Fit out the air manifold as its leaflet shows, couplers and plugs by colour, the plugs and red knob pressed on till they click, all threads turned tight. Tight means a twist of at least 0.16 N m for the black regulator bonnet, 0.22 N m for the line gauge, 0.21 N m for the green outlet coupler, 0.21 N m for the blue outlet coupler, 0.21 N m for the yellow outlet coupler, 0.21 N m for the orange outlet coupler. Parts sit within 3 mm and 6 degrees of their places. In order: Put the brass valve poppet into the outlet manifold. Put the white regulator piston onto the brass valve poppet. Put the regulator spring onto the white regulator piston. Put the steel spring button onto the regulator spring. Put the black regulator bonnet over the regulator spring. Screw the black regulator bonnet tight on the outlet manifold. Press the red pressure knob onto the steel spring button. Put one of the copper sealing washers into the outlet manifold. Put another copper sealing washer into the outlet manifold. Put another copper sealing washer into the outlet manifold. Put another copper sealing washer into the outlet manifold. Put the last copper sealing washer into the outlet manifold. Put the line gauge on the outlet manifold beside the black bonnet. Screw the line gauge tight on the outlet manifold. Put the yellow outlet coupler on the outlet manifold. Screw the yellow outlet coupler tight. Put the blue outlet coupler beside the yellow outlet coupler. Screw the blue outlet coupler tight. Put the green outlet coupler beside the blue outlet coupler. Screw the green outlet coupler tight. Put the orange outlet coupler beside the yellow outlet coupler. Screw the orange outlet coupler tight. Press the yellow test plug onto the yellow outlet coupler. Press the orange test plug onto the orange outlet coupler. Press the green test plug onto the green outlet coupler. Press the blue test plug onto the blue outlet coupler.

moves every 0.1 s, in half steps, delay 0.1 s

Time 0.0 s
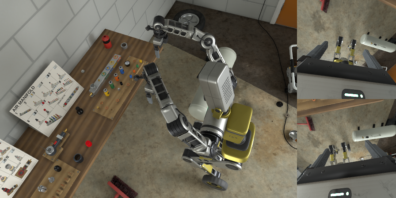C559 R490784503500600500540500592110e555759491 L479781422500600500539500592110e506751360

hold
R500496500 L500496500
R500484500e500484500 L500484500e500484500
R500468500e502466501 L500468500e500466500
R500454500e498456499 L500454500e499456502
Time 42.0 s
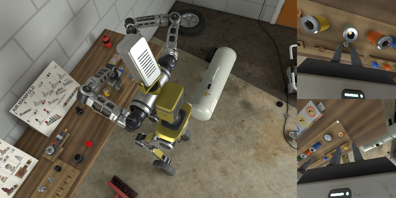C559 R441821548500600500573500568033e513774554 L408849481500600500546500589026e385765419

hold
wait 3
L500510500
L500522500
L500526500
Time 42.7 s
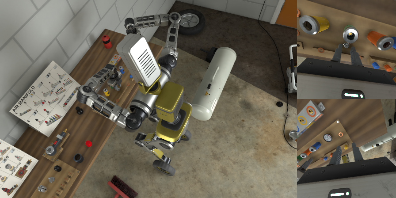C559 R441821548500600500573500568033e513774554 L408851481500600500546500589026e385766419

L500522500
L500512500
hold
hold
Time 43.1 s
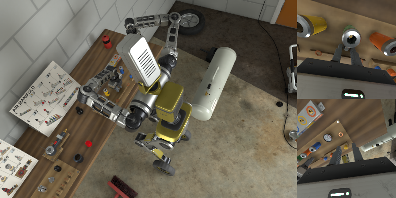C559 R441821548500600500573500568033e513774554 L408854481500600500546500589026e385767420

L500500500500500500473
hold
hold
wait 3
L500476500
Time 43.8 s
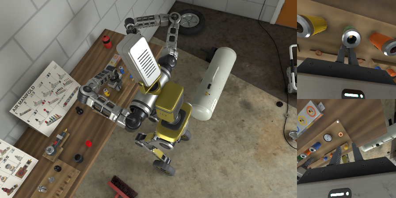C559 R441821548500600500573500568033e513774554 L408854481500600500546500589011e385768420

L500448500
L498420499e507458479
L494404499e511452476
L470406502e504464472
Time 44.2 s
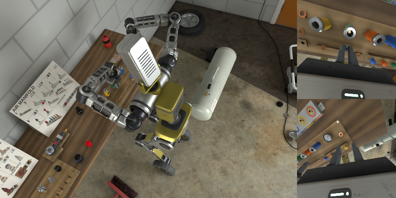C559 R441822548500600500573500568033e513774554 L407838481500600500546500589011e386760416

L441422504e498480474
L416446504e492496477
L403466507e489510487
L396484507e488518496
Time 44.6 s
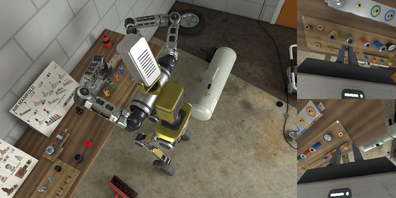C559 R441821548500600500573500568033e513774554 L390825482500600500546500589011e384758411

L394498506e489524503
L397506506e491528509
L404514505e492532514
L430518503e494528515
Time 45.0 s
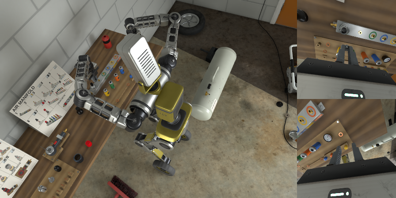C559 R441821548500600500573500568033e513774554 L368826484500600500546500589011e382764413

L458518502e498518512
L480512503
hold
L500500500
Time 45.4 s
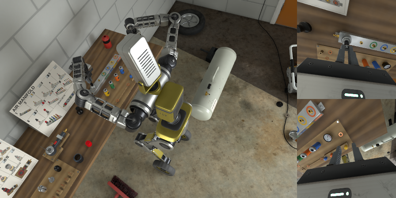C559 R441822548500600500573500568033e513774554 L362828484500600500546500589011e382767415

hold
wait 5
L500506500
L500510500
L500516500
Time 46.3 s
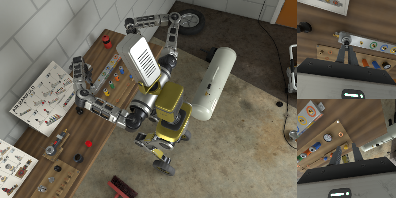C559 R441821548500600500573500568033e513774554 L363829484500600500546500589011e382767415

L500516500
L500516500
L500512500
hold
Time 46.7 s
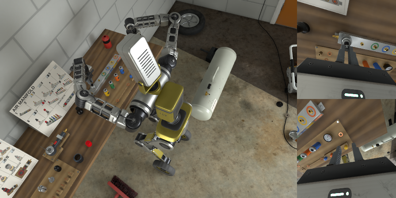C559 R441821548500600500573500568033e513774554 L363832484500600500546500589011e381769415

L500502500
hold
hold
L500500500500500500510
hold
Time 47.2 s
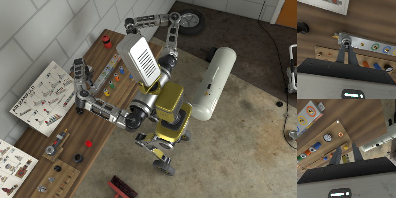C559 R441821548500600500573500568033e513774554 L363833484500600500546500589020e381769415

hold
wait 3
L500480500500488500500
L499462497500476500523
L492460482500466500500
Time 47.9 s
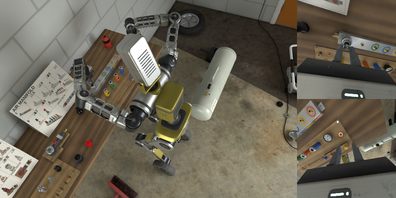C559 R441822548500600500573500568033e513774554 L362830484500600500541500591021e382767415

L480470462500460500500
L465490438500460500500e487482448
L458508423500460500500e483488431
L455520414500460500500e482496429
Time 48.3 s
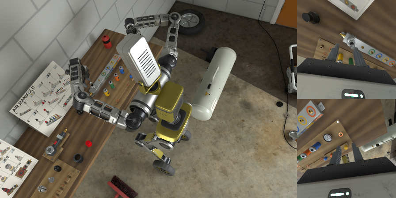C559 R441822548500600500573500568033e513774554 L357826474499600500513500599044e379764404

L455526414500460500500e483504430
L456532417501460498500e487508436
L457536420500460500500
L459538424500460500500
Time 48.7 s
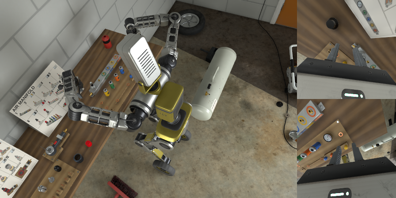C559 R441822548500600500573500568033e513774554 L347832456500600500482500598044e376765389

L465538431498460499500
L475534450498468499500
L484526471500478500500
L493514487500488500500
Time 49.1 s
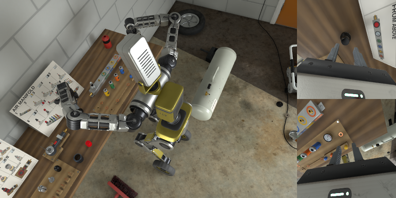C559 R441821548500600500573500568033e513774554 L340839443500600500457500590044e375768381

hold
hold
hold
hold
hold
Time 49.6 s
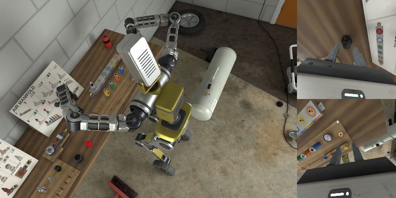C559 R441821548500600500573500568033e513774554 L340840442500600500454500589044e375769381

hold
L499520502
L497538501
L498544499
L500536500
L500522500
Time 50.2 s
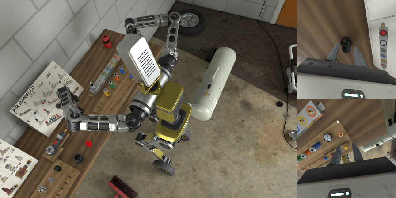C559 R441821548500600500573500568033e513774554 L340848442500600500454501589044e374773382

L500508500
hold
L500500500500500500460
L500500500500500500460
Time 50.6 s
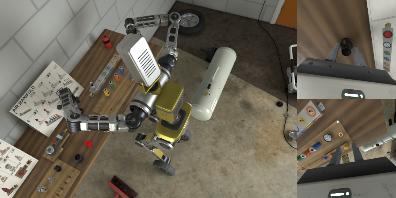C559 R441821548500600500573500568033e513774554 L340850442500600500454500589044e374773382

L500500500500500500461
hold
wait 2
L500478500500488500500
L503454504500476500500
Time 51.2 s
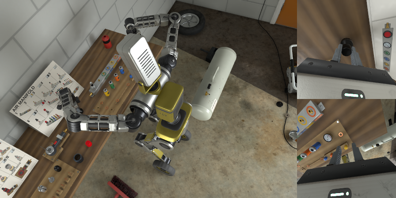C559 R441822548500600500573500568033e513774554 L340849442500600500453501588026e374773382

L512434520500466500500
L522424539500462500500
L529426556500460500500e515458540
L535438566500460500500e515460556
